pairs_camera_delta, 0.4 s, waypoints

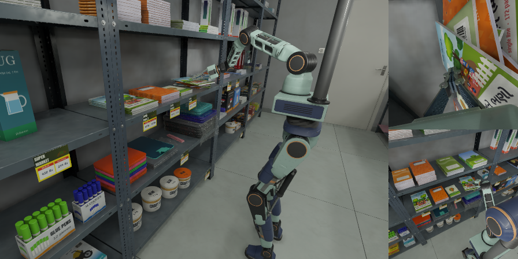R 1 -395 1657, -92 27 28, 35 89 30, 0. Base. Camera 1263, 5 -92 -38

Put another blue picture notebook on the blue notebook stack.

position x=+3 y=+11 z=-12 rotation rx=-0.4 ry=-0.2 rz=-0.8 | base forward=+0 left=+0 turn_left=+0.0
